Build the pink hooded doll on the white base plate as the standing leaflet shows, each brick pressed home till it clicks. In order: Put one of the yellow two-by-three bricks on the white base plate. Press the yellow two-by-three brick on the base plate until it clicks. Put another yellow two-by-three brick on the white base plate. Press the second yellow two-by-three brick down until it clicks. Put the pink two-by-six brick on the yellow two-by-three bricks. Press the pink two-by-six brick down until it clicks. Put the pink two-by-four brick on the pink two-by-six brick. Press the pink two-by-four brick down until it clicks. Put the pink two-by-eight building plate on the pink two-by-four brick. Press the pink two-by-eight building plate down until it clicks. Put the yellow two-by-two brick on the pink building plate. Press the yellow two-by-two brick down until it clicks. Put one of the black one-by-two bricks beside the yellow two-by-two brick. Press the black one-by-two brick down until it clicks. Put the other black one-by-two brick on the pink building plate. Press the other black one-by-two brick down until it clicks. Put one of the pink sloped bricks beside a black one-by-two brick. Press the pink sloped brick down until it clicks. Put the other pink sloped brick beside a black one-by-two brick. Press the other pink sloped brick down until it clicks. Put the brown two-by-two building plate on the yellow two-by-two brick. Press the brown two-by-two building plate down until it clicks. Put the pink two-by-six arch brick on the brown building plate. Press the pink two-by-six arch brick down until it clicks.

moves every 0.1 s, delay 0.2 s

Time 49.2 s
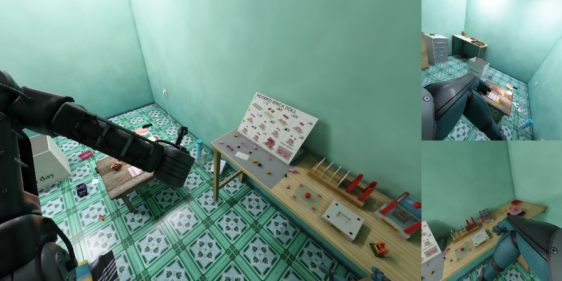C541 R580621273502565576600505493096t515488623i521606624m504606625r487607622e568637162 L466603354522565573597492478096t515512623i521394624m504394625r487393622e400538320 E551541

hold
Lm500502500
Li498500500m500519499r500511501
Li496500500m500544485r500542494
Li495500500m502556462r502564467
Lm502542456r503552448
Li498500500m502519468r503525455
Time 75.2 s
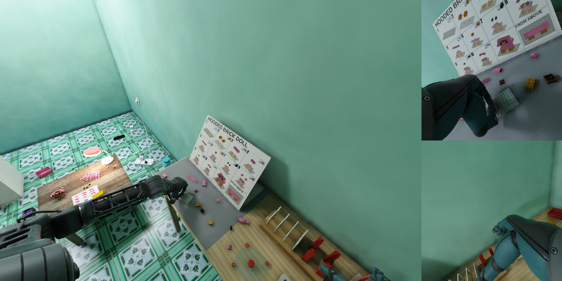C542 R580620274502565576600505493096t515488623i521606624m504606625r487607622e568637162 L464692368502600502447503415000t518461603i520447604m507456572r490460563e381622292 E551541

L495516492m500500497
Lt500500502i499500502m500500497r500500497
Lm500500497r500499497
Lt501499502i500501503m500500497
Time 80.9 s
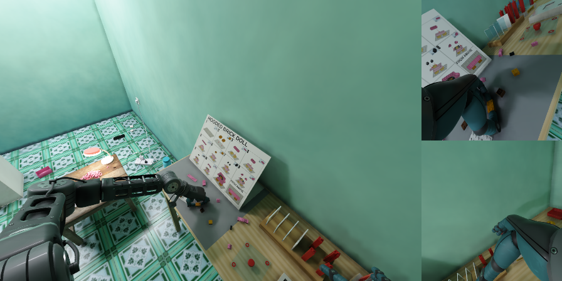C542 R580620274502565576600505493096t515488623i521606624m504606625r487607622e569637163 L486695355500600500402500481012t517473606i518435608m506456575r490460566e390610314 E551541

Lt500499499i500502498m500500499
Lt500496498i501504497m500500497r500500497
Lt500494498i501506497
Lm500500497r500500497
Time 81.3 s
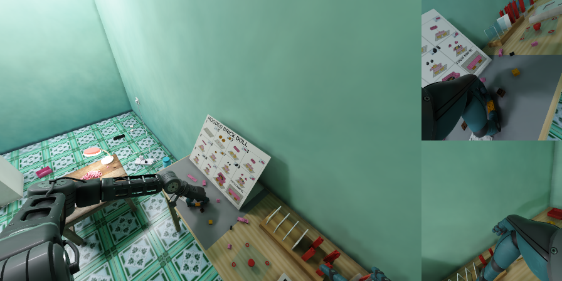C542 R580620274502565576600505493096t515488623i521606624m504606625r487607622e569637163 L486695355500600500402500481011t518472606i518437607m507456573r490460565e390610314 E551541

Lt500494498i501508497m500500497r500500497
Lm500500497
Lm500500497r500500497
Lm500500497r500499497
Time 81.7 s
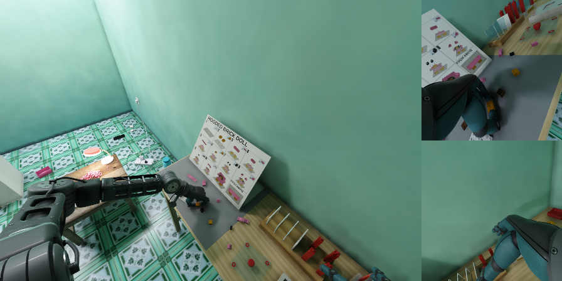C542 R580620274502565576600505493096t515488623i521606624m504606625r487607622e569637163 L486695355500600500402500481010t518471606i518436608m507456569r490460561e390610314 E551541

L500499500
L500493500m500500497r500499497
L499486501500499500500
L495483504500493499500m500500497r500499498
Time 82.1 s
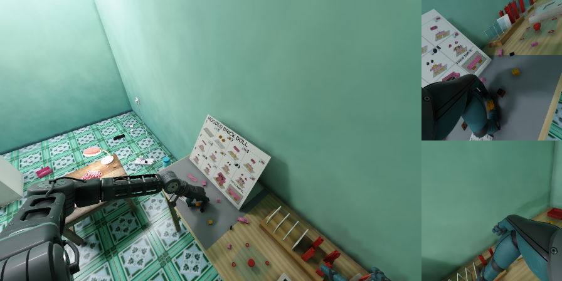C542 R580620273502565576600505493096t515488623i521606624m504606625r487607622e569637163 L486693355500600500402500481010t518471606i518436608m507456566r490459558e390609314 E551541

L491484505500486499500
L488488506499479500500
L486492507499475499500m500499499r500499500
L485495508500473499500
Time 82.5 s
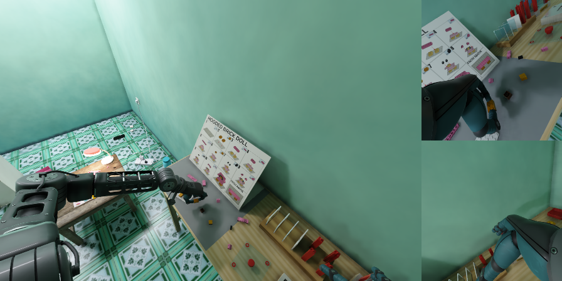C542 R580620274502565576600505493096t515488623i521606624m504606625r487607622e569637163 L483687357500600500407500463010t518471606i518436608m507456563r490458556e385603314 E551541

L483495509500472500500
L484495510500472499500
L484498509500473499500
L486503508500476500500
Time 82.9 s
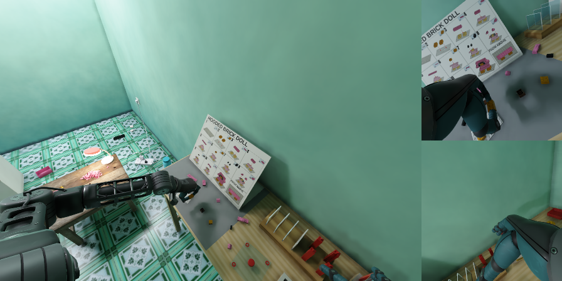C542 R580620274502565576600505493096t515488623i521606624m504606625r487607622e569637163 L476684361502600500430502429010t518471606i518436608m507455563r490457556e381613301 E551541

L489508506500480500500
L494513504500488500500
L498515501500496500500
L500510500
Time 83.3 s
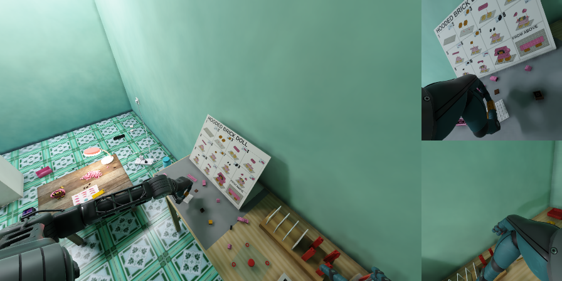C542 R580620274502565576600505493096t515488623i521606624m504606625r487607622e569637163 L471687364503600500453502412010t518471606i518436608m507455563r490457556e383624292 E551541

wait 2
L500500500
hold
L500501499500500499500
L499503498499501498500
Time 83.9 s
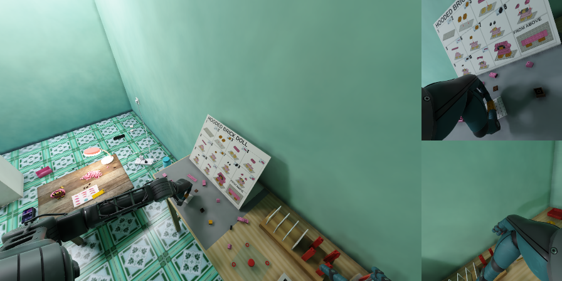C542 R580620274502565576600505493096t515488623i521606624m504606625r487607622e569637163 L471690364503600500454502411010t518471606i518436608m507455563r490457556e383625292 E551541

L499504497499501497500
L499504498499501497500
L500504499
L500503501
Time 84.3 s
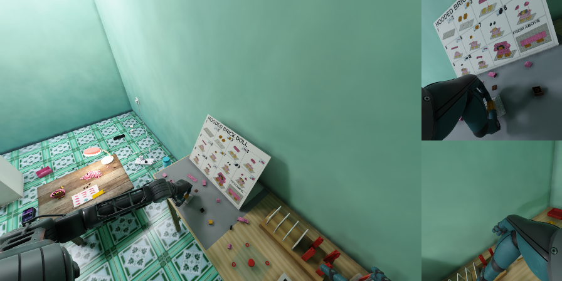C542 R580620274502565576600505493096t515488623i521606624m504606625r487607622e569637163 L471692363507600499453502412010t518471606i518436608m507455563r490457556e382625291 E551541

L500503501
L500503501
L500502501
L500501502
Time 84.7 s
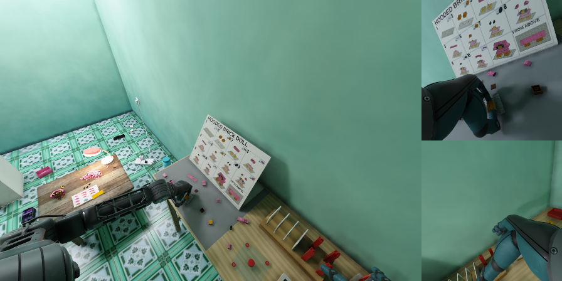C542 R580620274502565576600505493096t515488623i521606624m504606625r487607622e569637163 L471693363507600499452502412010t518471606i518436608m507455563r490457556e383625291 E551541

L500501501
hold
L500501500
L500501500
Lt499495498i502509496
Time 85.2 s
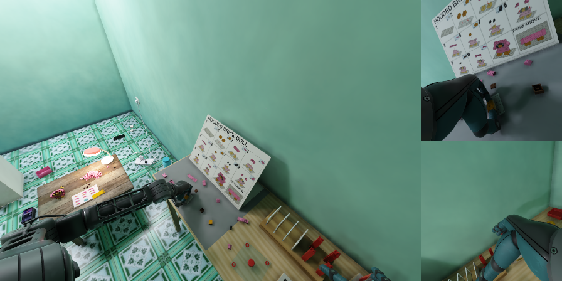C542 R580620274502565576600505493096t515488623i521606624m504606625r487607622e569637163 L471693363507600499452502412010t518471606i518436608m507455563r490457556e383625291 E551541

hold
hold
L500502499
hold
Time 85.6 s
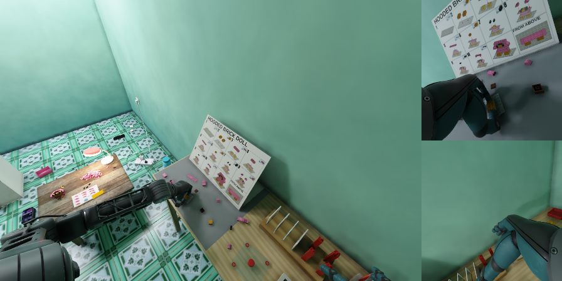C542 R580620274502565576600505493096t515488623i521606624m504606625r487607622e569637163 L471693364507600499452502412010t517471606i518436608m507455563r490457556e383625291 E551541

hold
L500500500t499496498i501507497
Lt500499499i500502499
Lt500501500i500499500
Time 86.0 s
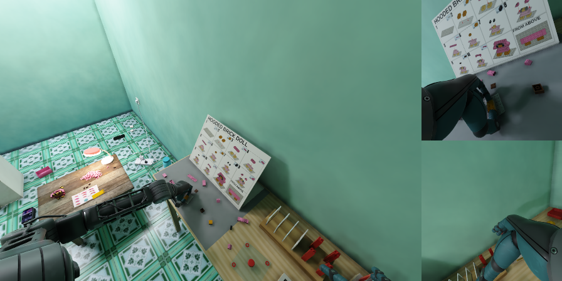C542 R580620274502565576600505493096t515488623i521606624m504606625r487607622e569637163 L471693363507600499452502412010t517471606i518436608m507455563r490457556e383625291 E551541

Lt500504500i500497500
Lt500505501i500496500
Lt500504500
Lt500501500m500501503r500501502
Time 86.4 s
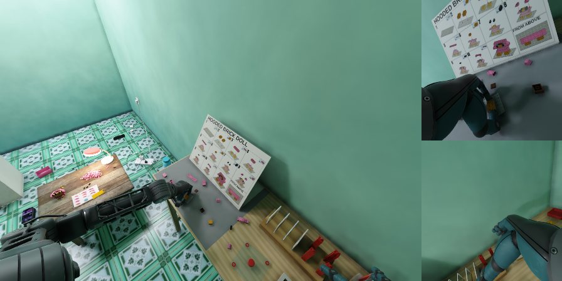C542 R580620274502565576600505493096t515488623i521606624m504606625r487607622e569637163 L471693364507600499452502412014t517473606i518434608m507455563r490457556e383625291 E551541

hold
Lr500501502
hold
L500499500m500500503r500501503
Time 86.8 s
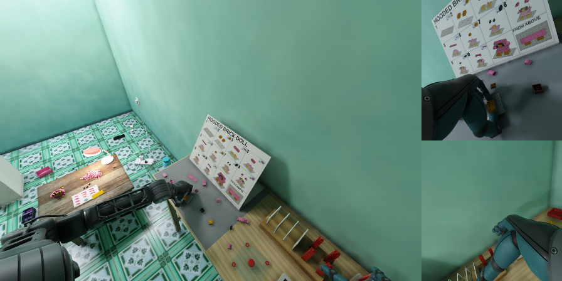C542 R580620274502565576600505493096t515488623i521606624m504606625r487607622e569637163 L471693364507600499452502412016t517475606i518432608m507456566r490458558e383625291 E551541

L500496500i499499500m500500505r500501505
L500494500500501500500t500494500i500506500m500500508r500501507
L500493499501502502500t500493500i500503499
L500493499501504503500t500497499i500504498m500500502r500500502
L500496499501505504500t500493500i500505500m500500501r500500501
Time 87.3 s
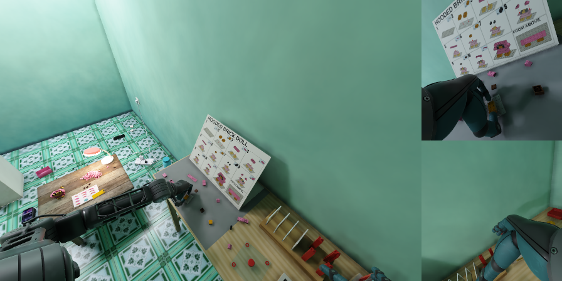C542 R580620274502565576600505493096t515488623i521606624m504606625r487607622e569637163 L471692364507600499451502413013t517473607i518434608m507456572r490460564e382624292 E551541

L500498500501504504500t500494500
L500500500501502503500t500494500
Lt501500500i500504500
L500500500t500501500
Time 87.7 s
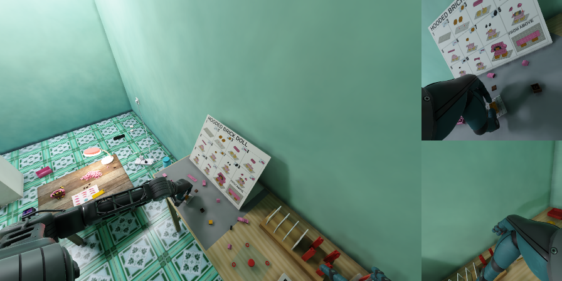C542 R580620274502565576600505493096t515488623i521606624m504606625r487607622e569637163 L470690363501600500446501416003t517465607i518439608m507457574r490460566e382622294 E551541

Lt500500501i500503500
L500501500t500502499i501501499
L500503500t500498498i501504498m500500499r500500499
L500506499t500500499i500502499m499500500r500501500
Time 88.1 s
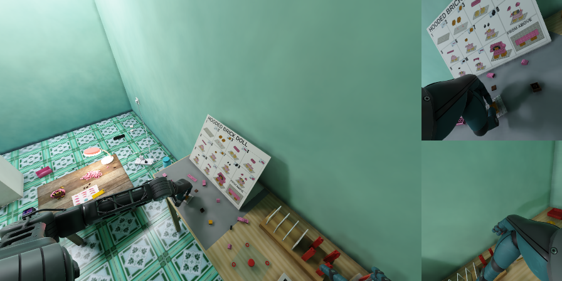C542 R580620274502565576600505493096t515488623i521606624m504606625r487607622e569637163 L470690363500600501446501416000t518465607i518442608m507457574r490460566e382622294 E551541

L499508498t500497499i500503499m500500499r500500499
L498509496t500495498i500504498m500500497r500500497
L497512495t501494498i501504499
L496514493m500500497r500500497
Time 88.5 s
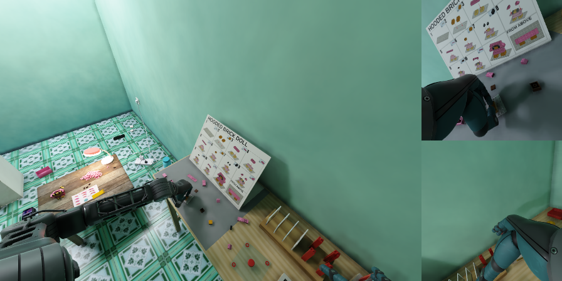C542 R580620274502565576600505493096t515488623i521606624m504606625r487607622e569637163 L471691363501600501446502416000t518463605i519445606m506457573r490460565e383623293 E551541

L495515493i500501501m500500497r500500497
L495518492t500500502i499500502m500500497
L495520490m500500497r500500497
Li499499503m500500497r500499497
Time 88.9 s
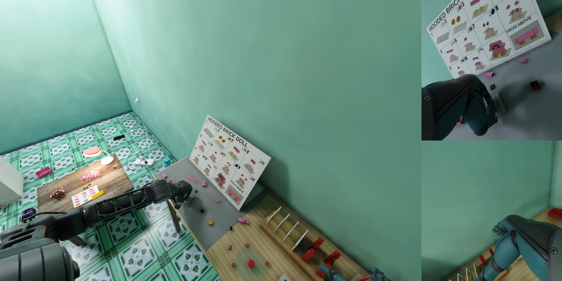C542 R580620274502565576600505493096t515488623i521606624m504606625r487607622e569637162 L470692363502600502446503416000t518460602i520448603m507456569r490460561e382624292 E551541

Li499500503m500500497
Lt501499502i500501503m500500497r500499498
Lm500499498r500499498
L495519491498500502500m500499498
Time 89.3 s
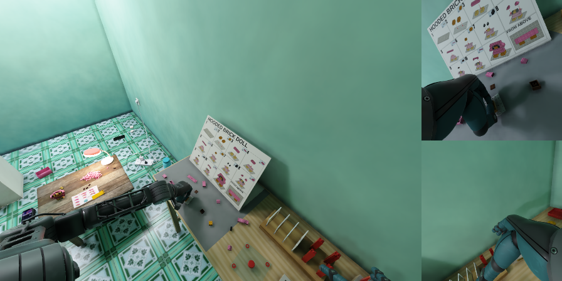C542 R580620274502565576600505493096t515488623i521606624m504606625r487607622e569637162 L470693363502600503446504416000t518459602i520448602m507456565r490459558e382624291 E551541

L496515492r500499499
L497511493m500499499r500499499
L498507495
L499503496
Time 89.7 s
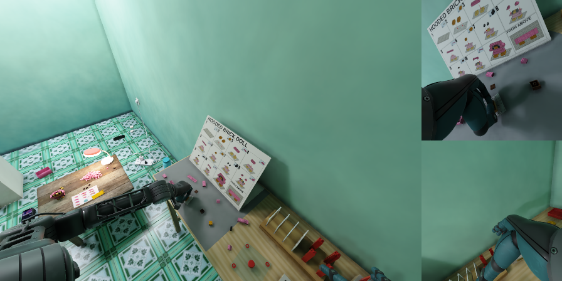C542 R580620274502565576600505493096t515488623i521606624m504606625r487607622e569637162 L470692363502600502446503416000t518459602i520448603m507455563r490457556e382623292 E551541

L500500498i500500502
L501496500t500500501
L501494501t499502501i499497501m500501503r500501502
L500492502t500505501i499494501m500502507r500501505
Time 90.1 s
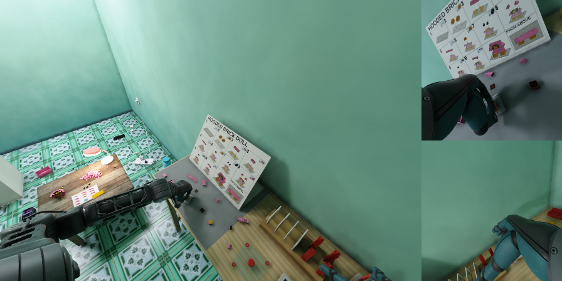C542 R580620273502565576600505493096t515488623i521606624m504606625r487607622e569637163 L470691363501600501446501416000t518460604i520447606m507455563r490457555e382623293 E551541

L499490502t499507502i498492502m500501507r500504507
L498486503m500501508r500503507
L494481509500501502500t500503501m500500506r500501506
L489475516500502504500t500506500i499494500m500501503
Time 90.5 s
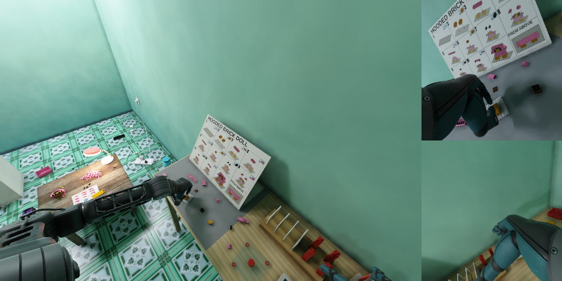C542 R580620274502565576600505493096t515488623i521606624m504606625r487607622e569637163 L470687364501600501446501416003t517466606i518440608m507456570r490461562e381621294 E551541

L483472524500504505500t500508502i499493500m500500502
L478472529500506505500
L472477531499509504500t500503500
L468486531498512502500
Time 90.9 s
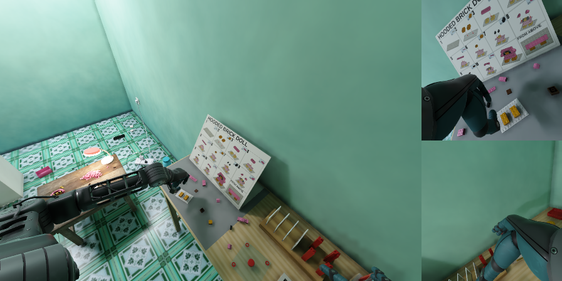C542 R580620274502565576600505493096t515488623i521606624m504606625r487607622e569637163 L463675373494600501441498419014t517474608i517433608m507457574r490460566e379611301 E551541

L468505527498515498500
L471522521498516495500
L480532513500512495500
L490532506501507496500
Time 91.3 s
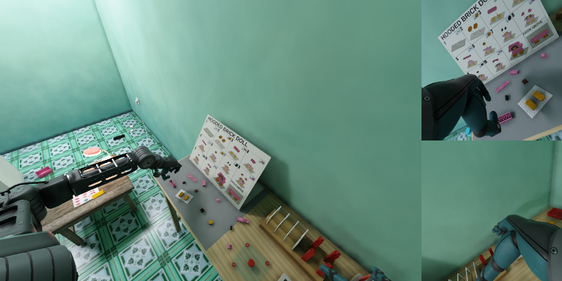C542 R580620274502565576600505493096t515488623i521606624m504606625r487607622e569637163 L450676385496600499426496433015t517474607i517432608m507457575r490460566e377604304 E551541

L497527501e506508502
L499519500500501499500e504504502
L500509500
L500503500
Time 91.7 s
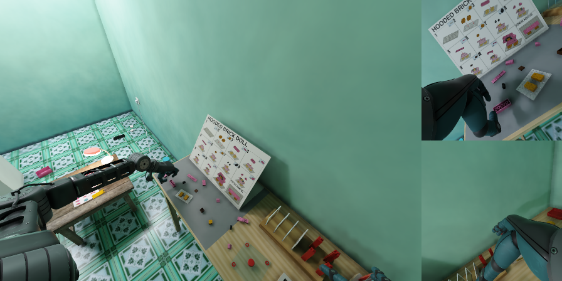C542 R580620274502565576600505493096t515488623i521606624m504606625r487607622e569637163 L447688387500600500421500438015t517474607i517432608m507457575r490460566e379607305 E551541

hold
hold
L500503501
L500506502
L501508503500501500500
